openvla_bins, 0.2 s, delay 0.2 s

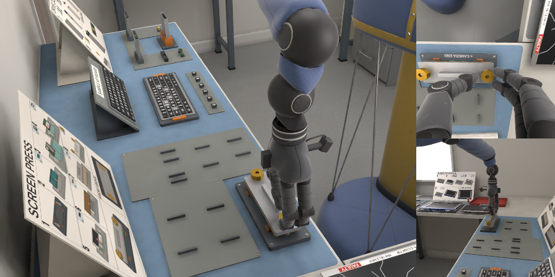R 153 141 889, 6 82 57, 24 55 -80, 27, tips 0 -25 177, 15 24 178, -15 24 178. Camera 703, -7 -82 -57

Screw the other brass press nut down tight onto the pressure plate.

128 129 128 123 63 83 45 128 128 128 128 128 128 128 128 128
